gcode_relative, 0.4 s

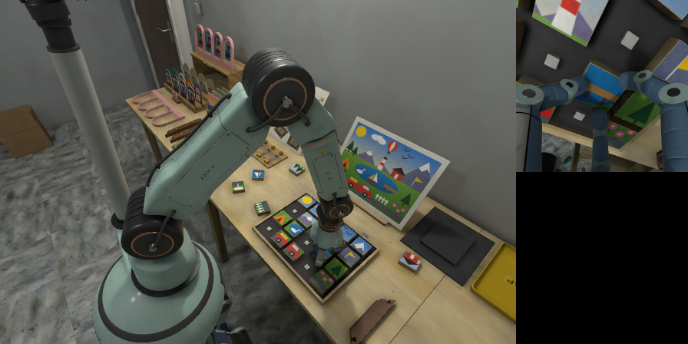R 380 -138 39, 1 0 -100, 10 -99 0, 42, tips 0 -26 145, 28 13 147, -28 13 147. Base. Camera 0 -418 805, 36 63 -69, 85 -53 -4

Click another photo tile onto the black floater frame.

G91 G1 X0.1 Y0.1 Z0.7 A0.0 B0.0 C0.0 S62.7
M100 (thumb) 0.0 -19.8 2.5
M100 (index) 20.8 11.5 4.1
M100 (middle) -20.1 11.3 4.0
